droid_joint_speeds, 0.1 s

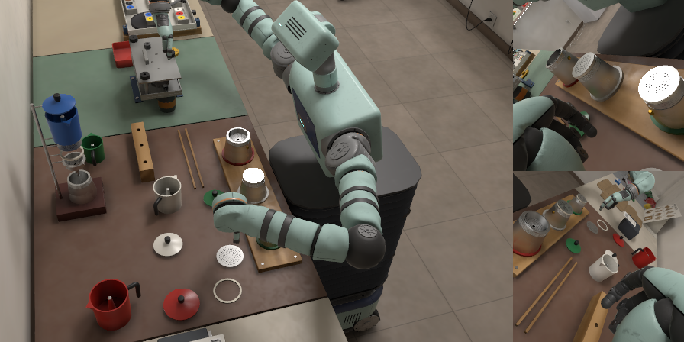R joints 87 95 -45 91 -81 113 89, 468 -334 257, 0 0 -100, 10 100 0, 40, tips 13 4 97, 13 75 97, 6 37 62. L joints 69 95 -48 114 -72 92 79, 410 272 110, -1 0 -100, 31 95 0, 42, tips 13 -2 98, 13 -76 100, 5 -37 62. Torso joints 147. Base. Camera 655 1101 1177, -23 -67 -70, -96 28 4

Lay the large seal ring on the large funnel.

[0.00, 0.00, 0.00, 0.00, 0.00, 0.00, 0.00, 0.51, 0.000, 0.000, 0.000, 0.000, 0.000, 0.000, 0.000, 0.000, 0.000, -0.18, 0.11, -0.10, -0.68, -0.01, 0.17, -0.52, 0.48, 0.000, 0.000, 0.000, 0.000, 0.000, 0.000, 0.000, 0.000, 0.000, 0.000, 0.000, 0.000, 0.00]
